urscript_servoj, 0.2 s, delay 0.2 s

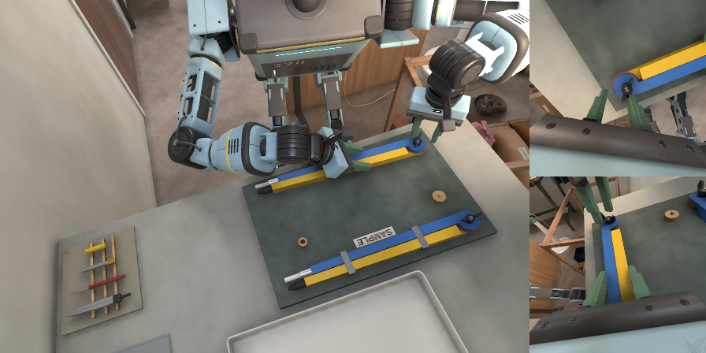R joints 104 17 -59 101 -86 69 -28, 480 95 34, -16 77 -61, 98 20 0, 38. L joints 148 58 -94 124 -75 94 41, 440 249 50, 1 0 -100, -43 -90 0, 36. Torso joints 221. Base. Camera 929 -73 727, -52 -8 -85, 4 99 -12
servoj([1.8167, 0.3018, -1.0344, 1.7542, -1.5024, 1.2007, -0.4893]) # right
rq_move(167) # right
servoj([2.5826, 1.0078, -1.6446, 2.1594, -1.3015, 1.6437, 0.7143]) # left
rq_move(173) # left
set_torso([0.221])
set_base([0.000, 0.000, 0.0000])

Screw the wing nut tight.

servoj([1.8173, 0.3021, -1.0365, 1.7535, -1.5043, 1.2033, -0.4899]) # right
rq_move(179) # right
servoj([2.5698, 0.9372, -1.6438, 2.1106, -1.3057, 1.6297, 0.7075]) # left
rq_move(182) # left
set_base([0.000, 0.000, 0.0004])
